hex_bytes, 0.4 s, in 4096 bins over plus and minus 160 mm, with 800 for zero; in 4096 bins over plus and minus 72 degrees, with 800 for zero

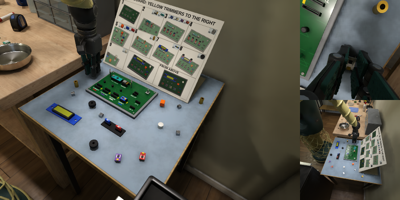R -190 464 634, 0 100 -1, -92 1 38, 15. Base. Camera 494, 6 70 72, 100 -9 0

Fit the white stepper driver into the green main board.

9165E87047FE803B28F16800800800
